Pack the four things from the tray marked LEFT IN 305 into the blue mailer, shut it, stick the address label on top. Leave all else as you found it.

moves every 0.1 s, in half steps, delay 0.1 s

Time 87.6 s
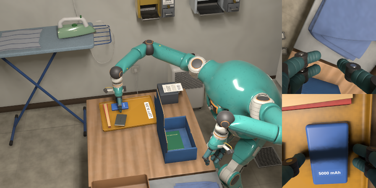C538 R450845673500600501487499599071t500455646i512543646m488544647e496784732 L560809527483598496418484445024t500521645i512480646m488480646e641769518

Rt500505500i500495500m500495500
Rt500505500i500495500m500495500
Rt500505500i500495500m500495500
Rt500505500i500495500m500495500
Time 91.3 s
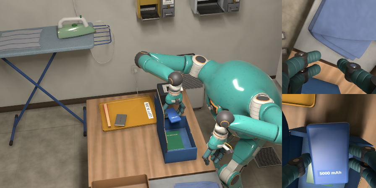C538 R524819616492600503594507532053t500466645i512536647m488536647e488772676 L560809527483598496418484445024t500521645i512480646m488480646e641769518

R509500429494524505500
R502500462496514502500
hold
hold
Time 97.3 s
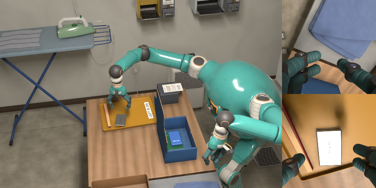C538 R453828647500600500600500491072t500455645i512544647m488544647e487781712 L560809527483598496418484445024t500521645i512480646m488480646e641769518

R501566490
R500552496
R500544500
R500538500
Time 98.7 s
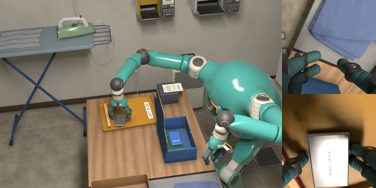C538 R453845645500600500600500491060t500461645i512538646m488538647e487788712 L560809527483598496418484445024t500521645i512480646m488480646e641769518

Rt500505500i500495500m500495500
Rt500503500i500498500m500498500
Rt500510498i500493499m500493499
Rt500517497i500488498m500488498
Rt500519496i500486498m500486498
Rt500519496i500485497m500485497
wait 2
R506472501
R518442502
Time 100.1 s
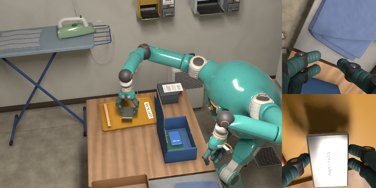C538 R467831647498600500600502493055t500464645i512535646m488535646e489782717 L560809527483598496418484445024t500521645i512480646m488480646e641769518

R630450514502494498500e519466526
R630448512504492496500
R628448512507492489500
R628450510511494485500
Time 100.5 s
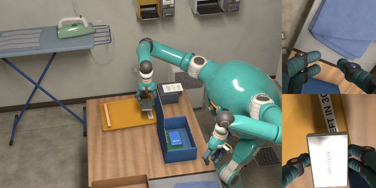C538 R495820650499600501600501498055t500464645i512535646m488535646e493776723 L560809527483598496418484445024t500521645i512480646m488480646e641769518

R629452502513492487500
R625456484511492493500
R601474444506490501500e479468387
R571494403499490508500
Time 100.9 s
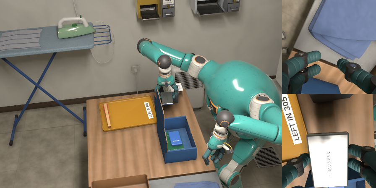C538 R521811648504600509600496503055t500464645i512535646m488535646e490771713 L560809527483598496418484445024t500521645i512480646m488480646e641769518

R537512378491492511500
R510526370485494511500
R496530370485494509500
R492530374491494507500
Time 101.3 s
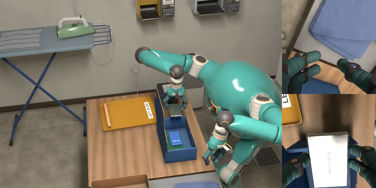C538 R527814623495600503599505509055t500464645i512535646m488535646e488768685 L560809527483598496418484445024t500521645i512480646m488480646e641769518

R494526392494494505500
R494518420
R496510458498498500500
hold
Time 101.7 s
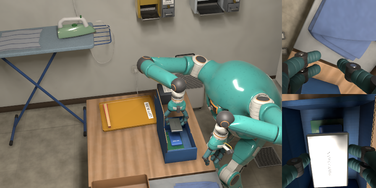C538 R526819602492600500599508513055t500464645i512535646m488535646e490772666 L560809527483598496418484445024t500521645i512480646m488480646e641769518

hold
hold
R500526500
R500554500
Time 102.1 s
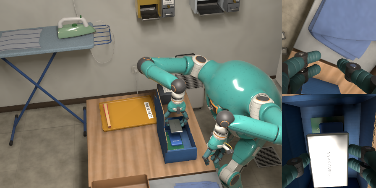C538 R526819602492600499599508513055t500464645i512535646m488535646e491772665 L560809527483598496418484445024t500521645i512480646m488480646e641769518

R500570500
R500570500e494532499
R500558500e494524501
R500540500
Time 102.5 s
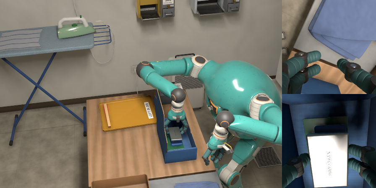C538 R526834602492600499599508513055t500464645i512535646m488535646e489779665 L560809527483598496418484445024t500521645i512480646m488480646e641769518

R500518500
Rt500514497i500489498m500489498
R500500500t500505500i500496500m500496500
Rt500499500i500501500m500501500
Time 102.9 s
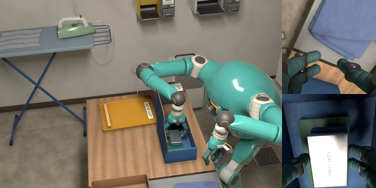C538 R526838602493600499599508513055t500464645i512535646m488535646e489782665 L560809527483598496418484445024t500521645i512480646m488480646e641769518

Rt500498500i500502500m500502500
Rt500497500i500503500m500503500
Rt500496500i500504500m500504500
Rt500495500i500505500m500505500
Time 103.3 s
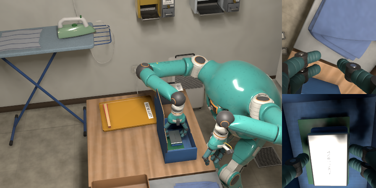C538 R526838602493600499599508513060t500460645i512538646m488538647e489782665 L560809527483598496418484445024t500521645i512480646m488480646e641769518

hold
Ri500503500m500503500
hold
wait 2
R500468500
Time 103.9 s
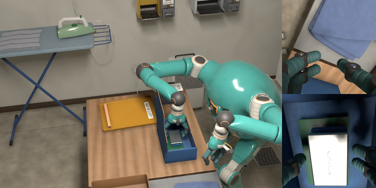C538 R526838602492600499599508513069t500456645i512543646m488543647e489782665 L560809527483598496418484445024t500521645i512480646m488480646e641769518

R500434502t500504500i500496500m500496500
R497410514t500512500i500488500m500488500
R495406537t500512500i500488500m500488500
R489428577500498498500t500512500i500488500m500488500
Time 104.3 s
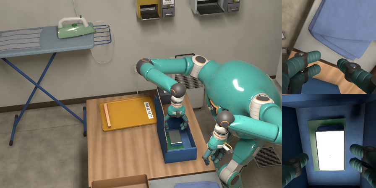C538 R525823604492600499599508513056t500463646i512536647m488536647e489775666 L560809527483598496418484445024t500521645i512480646m488480646e641769518

R485456614502498498500t500504500i500497500m500497500
R480472630507498493500t500505499i500496499m500496499e490484624
R481474632513498489500t500503500i500497500m500497500
R476474629511498487500t500505500i500495500m500495500
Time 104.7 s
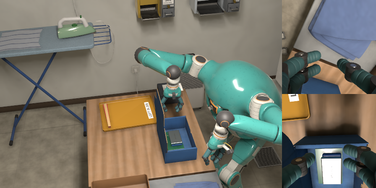C538 R522814628496600502599504514041t500471645i512529646m488529646e487770687 L560809527483598496418484445024t500521645i512480646m488480646e641769518

R468476628507498489500
R445482620501498494500i500498500
R417492602496498498500t500510497i500493498m500493498
R392504571494498503500t500503500i500498500m500498500
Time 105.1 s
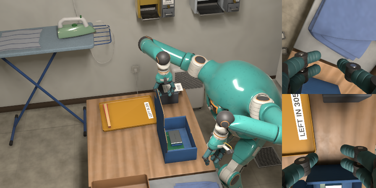C538 R513809654502600504599497516033t500475645i512525646m488525646e492770718 L560809527483598496418484445024t500521645i512480646m488480646e641769518

R376512544495498507500t500507498i500494499m500494499
R368518527497496508500t500495501i500502501m500502501
R365520519497498506500t500495501
R363522515498498504500
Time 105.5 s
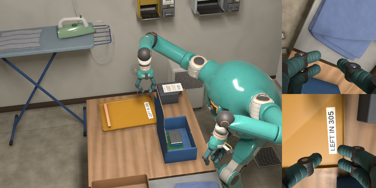C538 R487811664499600500598501518025t500479644i512521646m488521646e500773734 L560809527483598496418484445024t500521645i512480646m488480646e641769518

R361524515e482510476
R363524515502498502500
R363522513
R365522513500498500500
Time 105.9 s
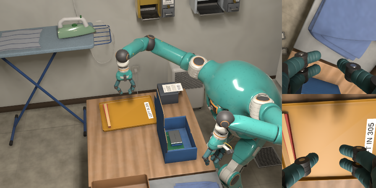C538 R457816668499600500598501519031t500475645i512523646m488523646e497776731 L560809527483598496418484445024t500521645i512480646m488480646e641769518

R371522512500498500500
R392520510
R422516505502498502500
R458508502
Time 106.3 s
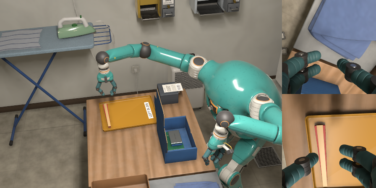C538 R433819671501600499598499520031t500475645i512523646m488523646e489780718 L560809527483598496418484445024t500521645i512480646m488480646e641769518

hold
R498500496
hold
R499504494
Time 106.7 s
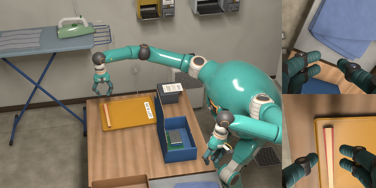C538 R429820671500600500598500521031t500475645i512523646m488523646e488780713 L560809527483598496418484445024t500521645i512480646m488480646e641769518

R504516478
R510532459
R514546438
R515554430
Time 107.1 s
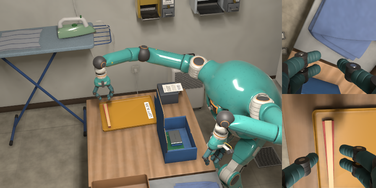C538 R430824665500600500598500521031t500475645i512523646m488523646e487782712 L560809527483598496418484445024t500521645i512480646m488480646e641769518

R514556436
R511554451
R507550471
R503546486
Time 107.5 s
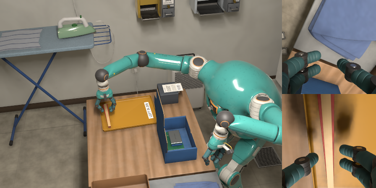C538 R433836652500600500598500521031t500475645i512523646m488523646e485787706 L560809527483598496418484445024t500521645i512480646m488480646e641769518

R500542496
R500536500e500506504
R500522500
R500506500
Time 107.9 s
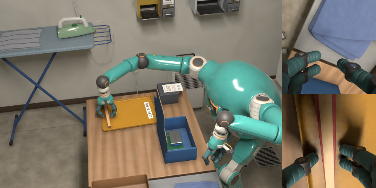C538 R433845651500600500598500521031t500475645i512523646m488523646e485790705 L560809527483598496418484445024t500521645i512480646m488480646e641769518

hold
Rt500504500i500496500m500496500
hold
Rt500504500i500496500m500495500
Rt500504500i500496500m500496500
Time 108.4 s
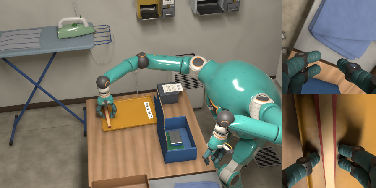C538 R433845651500600500598500521025t500478645i512521646m488521646e485790705 L560809527483598496418484445024t500521645i512480646m488480646e641769518

Rt500504500i500496500m500496500
Rt500504500i500496500m500496500
Rt500504500i500496500m500496500
Rt500499500i500501500m500495500
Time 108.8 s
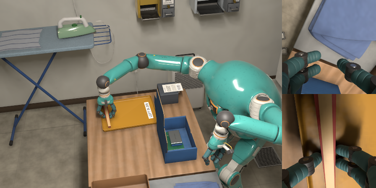C538 R433845651499600500598501521019t500481645i512517646m488517646e485790705 L560809527483598496418484445024t500521645i512480646m488480646e641769518

Rt500503499i500498499m500498499
Rt500510496i500493497m500494497
R500504502t500517494i500488496m500490496
Rt500517493i500488496m500489496
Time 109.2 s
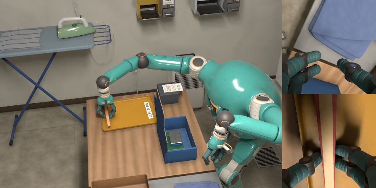C538 R433845651499600500598501521016t500482645i512516646m488515646e485790705 L560809527483598496418484445024t500521645i512480646m488480646e641769518

Rm500488496
Ri500488496
hold
hold
R504474502
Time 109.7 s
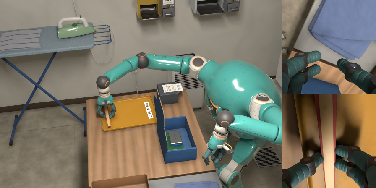C538 R433845651500600500598500521015t500483645i512516646m488515646e485790706 L560809527483598496418484445024t500521645i512480646m488480646e641769518

R516448504
R551438511498498502500
R588448520498494502500
R611456526498492502500
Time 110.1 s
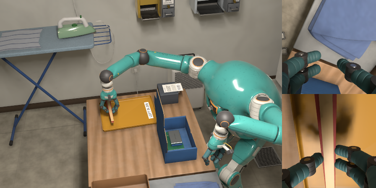C538 R441835653498600499598502522015t500483645i512516646m488515646e486786710 L560809527483598496418484445024t500521645i512480646m488480646e641769518

R621462527498490502500
R625464528498490502500
R625464526498490500500
R624466518501490492500
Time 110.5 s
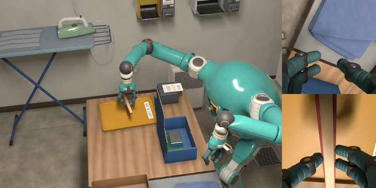C538 R466827659495600498596505529015t500483645i512516646m488515646e494780728 L560809527483598496418484445024t500521645i512480646m488480646e641769518

R625470508504490484500
R626476494506490481500
R625480480508490481500e487488473
R623484462511490487500
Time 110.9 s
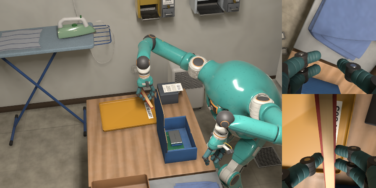C538 R493821660504600501593496536015t500483645i512516646m488515646e498776733 L560809527483598496418484445024t500521645i512480646m488480646e641769518

R617486445510490495500
R601492422506488503500
R581494402503488510500
R555498386499488512500e473494342
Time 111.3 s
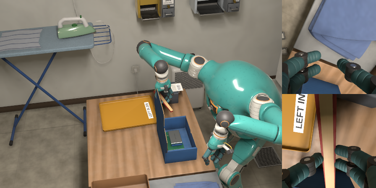C538 R516819646504600507590493543015t500483645i512516646m488515646e489775715 L560809527483598496418484445024t500521645i512480646m488480646e641769518

R534500376493490513500e492488354
R524500373487490515500
R520500374481490516500
R518502376479490514500
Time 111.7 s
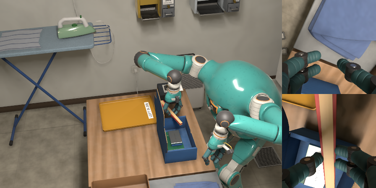C538 R524819619492600502587506550015t500483645i512516646m488515646e486773683 L560809527483598496418484445024t500521645i512480646m488480646e641769518

R517500380483492510500
R515500400488492505500
R509502427494494505500
R502500462
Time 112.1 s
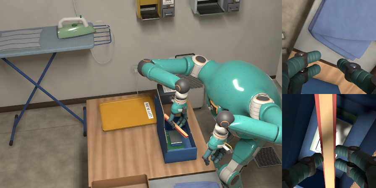C538 R527819596487599492583516554015t500483645i512516646m488515646e491774662 L560809527483598496418484445024t500521645i512480646m488480646e641769518

hold
hold
hold
R500524500
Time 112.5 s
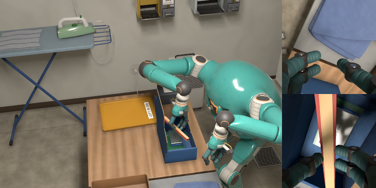C538 R527819593486599491582517554015t500483645i512516646m488515646e493774658 L560809527483598496418484445024t500521645i512480646m488480646e641769518

R500548500
R500560500
R500558500
R500548500
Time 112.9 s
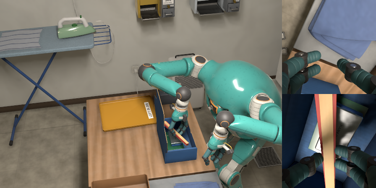C538 R527829593486599491582517554015t500483645i512516646m488515646e492778658 L560809527483598496418484445024t500521645i512480646m488480646e641769518

R500534500
R500518502
Rt500511496i500490497m500491497
R500500500t500504499i500497499m500497499
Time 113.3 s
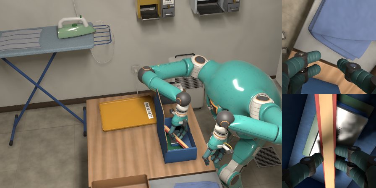C538 R527835593486599491582517554015t500483645i512516646m488515646e491783658 L560809527483598496418484445024t500521645i512480646m488480646e641769518

Rt500499500i500501500m500501500
Rt500498500i500502500m500502500
Rt500497500i500503500m500503500
Rt500496500i500504500m500504500
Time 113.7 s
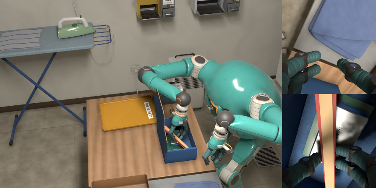C538 R527835593486599491582517554019t500481645i512518646m488517647e491783658 L560809527483598496418484445024t500521645i512480646m488480646e641769518

Rt500495500i500505500m500506500
hold
hold
Ri500502500m500502500
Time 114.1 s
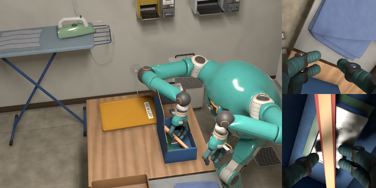C538 R527835593486599491582517554029t500476645i512522646m488522646e491783658 L560809527483598496418484445024t500521645i512480646m488480646e641769518

Ri500502500m500502500
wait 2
R500478500
R500452500i500501501e504468504 Le498500500
R498430498e508452503
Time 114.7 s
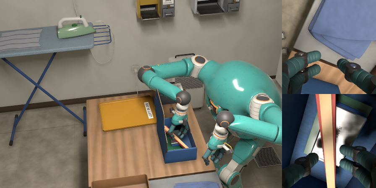C538 R527832593486599491582517554031t500476645i512524646m488524646e491782658 L560809527483598496418484445024t500521645i512480646m488480646e641769518

R500420500t500503500i500496500m500497500e510454501
R500426500i500497499m500498500
R500446500t500508498i500494498m500494499
R498472500t500501500i500498500m500499500
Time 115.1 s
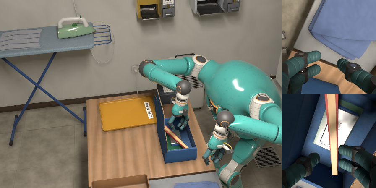C538 R527816593486599491582517554027t500478645i512522646m488522646e493773659 L560809527483598496418484445024t500521645i512480646m488480646e641769518

Rt500506498i500494499m500495499
Rt500498501i500500501m500500501
R500500498
hold
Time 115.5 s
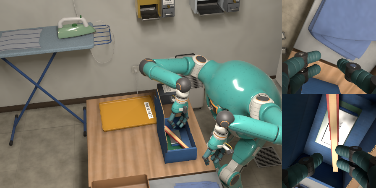C538 R527814593486599491582517554020t500481644i512518646m488519646e493771659 L560809527483598496418484445024t500521645i512480646m488480646e641769518

B498503498
B495507494
B492511488
B489516484
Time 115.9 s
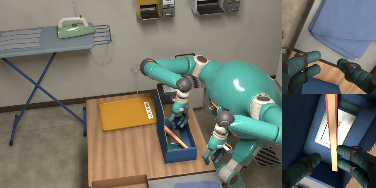C538 R528814593486599491583517553023t500479645i512519647m488520647e495771659 L560809527483598496418484446024t500521645i512480646m488480646e642769517

B487520480
R502500500 B484524476
B481528473
B479531470
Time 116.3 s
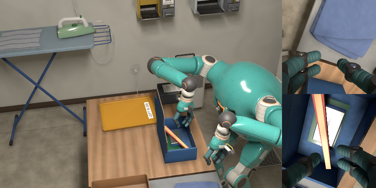C538 R535814595485599492586517548023t500479645i512519647m488520647e505771662 L562809526483599497414484451024t500521645i512480646m488480646e643769512

B478533467
B477535465
B476537463
B475538462
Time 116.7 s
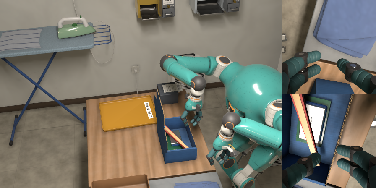C538 R545814597484599494591517539023t500479645i512519647m488520647e521771667 L566809526483598499410484460024t500521645i512480646m488480646e644769503

B475539462
B475539462
B475538463
B476536464
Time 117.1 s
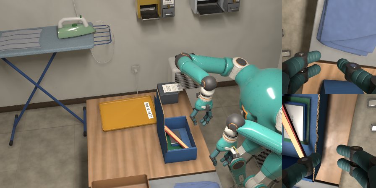C538 R557814597484599495594517528023t500479645i512519647m488520647e541771669 L570809524483598501406484471024t500521645i512480646m488480646e645769493

B478534466
B479531469
B481528472
B483525475
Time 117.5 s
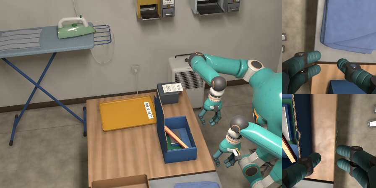C538 R568814596483599497597517519023t500479645i512519647m488520647e560771670 L573809522483598503403484480024t500521645i512480646m488480646e644769484

B486522479
B489517483
B492512487
B494508492
